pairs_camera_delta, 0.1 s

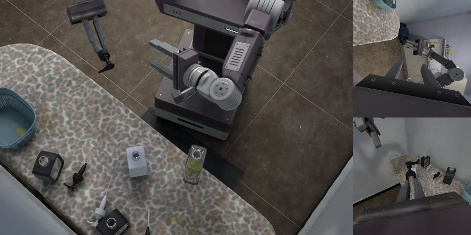R -235 -212 1329, 33 94 6, -89 33 -31, 14. L -59 -178 1205, -69 -46 56, 0 -77 -64, 56. Camera 2107, 2 -40 -92

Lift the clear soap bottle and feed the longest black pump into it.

R: position x=+41 y=-22 z=-30 rotation rx=-3.5 ry=-4.7 rz=-8.4 grip=-4 | L: position x=-7 y=-1 z=+0 rotation rx=+1.8 ry=+0.6 rz=+0.4
